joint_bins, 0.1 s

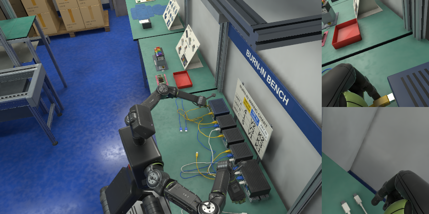R joints 125 64 -129 118 -110 100 -38, 426 -404 169, 16 0 -99, -1 -100 -1, 12, tips 15 28 124, 15 66 126, 6 43 74, -10 40 66, -21 39 60. L joints 96 36 -121 67 -119 70 -47, 653 381 76, 34 -3 -94, -12 -99 -1, 0, tips 17 -36 124, 16 -59 125, 7 -45 63, -10 -43 56, -21 -41 51. Torso joints 386. Base. Camera -91 -847 1498, 21 68 -70, 93 -37 -8

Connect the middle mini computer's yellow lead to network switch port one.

128 128 128 128 128 128 128 30 128 128 128 128 128 128 128 128 128 128 128 128 128 128 128 127 125 129 124 129 129 129 0 128 128 128 128 128 128 128 128 128 128 128 128 128 128 128 128 128 128 128
